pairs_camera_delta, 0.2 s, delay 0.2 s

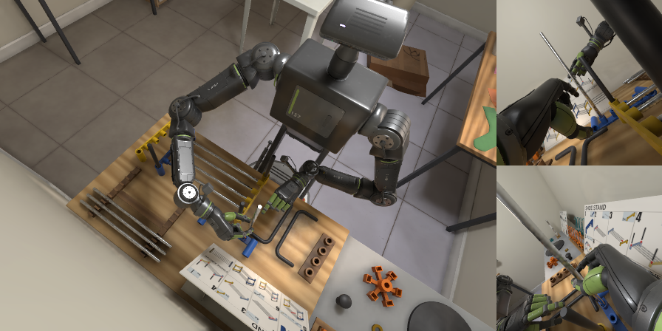R 3 193 827, 84 8 53, 19 88 -43, 5, tips 15 33 124, 16 61 125, 7 45 62, -10 43 56, -22 40 53. L 74 161 961, -59 76 26, 36 -5 93, 50, tips 15 -3 124, 15 -91 125, 7 -44 74, -10 -41 66, -21 -39 59. Base. Camera 1037, 11 -45 -89

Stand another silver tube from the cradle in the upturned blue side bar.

R: position x=-23 y=-1 z=-8 rotation rx=+0.3 ry=-1.3 rz=+1.3 grip=+2 thumb thumb_x=+0 thumb_y=-2 thumb_z=+0 index index_x=-1 index_y=+1 index_z=+0 middle middle_x=+0 middle_y=-1 middle_z=+8 ring ring_x=+0 ring_y=-3 ring_z=+6 little little_x=+0 little_y=-1 little_z=+5 | L: position x=+0 y=+0 z=+0 rotation rx=+0.0 ry=+0.0 rz=+0.0 grip=-1 thumb thumb_x=+1 thumb_y=+0 thumb_z=+0 index index_x=+1 index_y=+0 index_z=+0 middle middle_x=+0 middle_y=+0 middle_z=+0 ring ring_x=+0 ring_y=+0 ring_z=+0 little little_x=+1 little_y=-1 little_z=+0 | base forward=+0 left=+0 turn_left=+0.0
